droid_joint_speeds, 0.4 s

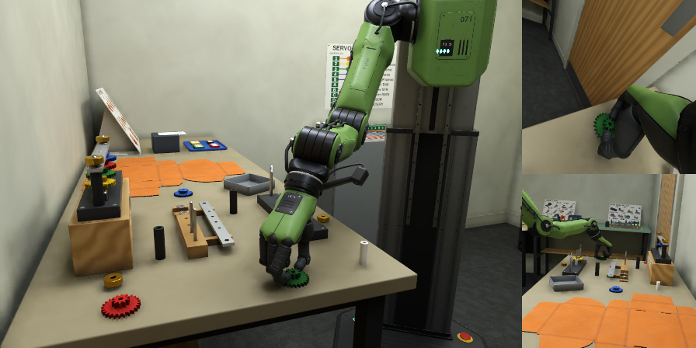R joints 33 12 63 -61 17, 661 -292 2, 0 0 -100, 94 -34 0, 14, tips 17 25 106, 18 63 108, 6 44 74, -10 40 66. Torso joints 715. Base. Camera 1201 -189 312, -93 -26 -24, -27 96 0

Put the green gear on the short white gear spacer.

[0.00, 0.00, 0.00, 0.00, 0.00, 0.89, 0.000, 0.006, -0.002, 0.000, -0.005, 0.000, 0.000, 0.000, 0.000, 0.000, 0.000, 0.000, 0.000, 0.000, 0.000, 0.000]
